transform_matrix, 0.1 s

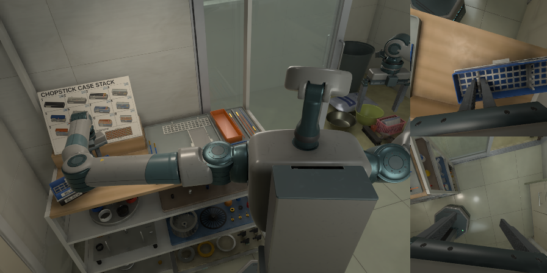R 469 -377 278, 0 0 -100, 0 -100 0, 128. L 338 812 60, -1 -1 -100, -70 71 0, 15. Base. Camera -570 186 951, 78 11 -61, 8 -99 -7
right matrix: 1.000 0.000 -0.002 0.469 0.000 -1.000 0.000 -0.377 -0.002 0.000 -1.000 0.278; gripper: 0.128
left matrix: -0.712 -0.702 -0.011 0.338 -0.702 0.712 -0.005 0.812 0.012 0.004 -1.000 0.060; gripper: 0.015
base: 0.000 0.000 0.000

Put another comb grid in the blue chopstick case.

right matrix: 1.000 0.000 -0.001 0.469 0.000 -1.000 0.001 -0.377 -0.001 -0.001 -1.000 0.278
left matrix: -0.712 -0.702 -0.013 0.338 -0.702 0.712 -0.005 0.813 0.013 0.005 -1.000 0.061; gripper: 0.020
